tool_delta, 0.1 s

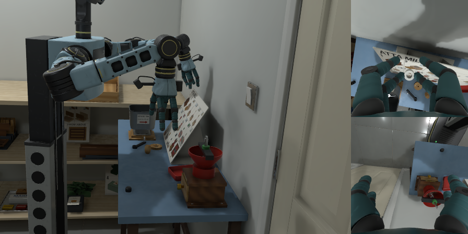R -19 317 1101, 0 100 0, -25 0 97, 112, tips 19 -79 123, 19 79 123, -19 79 123, -19 -79 123. L 105 346 1897, 32 94 12, 33 1 -94, 37, tips 19 27 131, 19 -26 131, -19 -17 130, -19 16 130. Base. Camera 653, 2 27 96, 100 -6 0

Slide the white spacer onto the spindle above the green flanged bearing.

R500500500t500499500i500501499m500501500r500499499 L483565493495500511501t500500500i500500500m500507498r500493498 B500500500
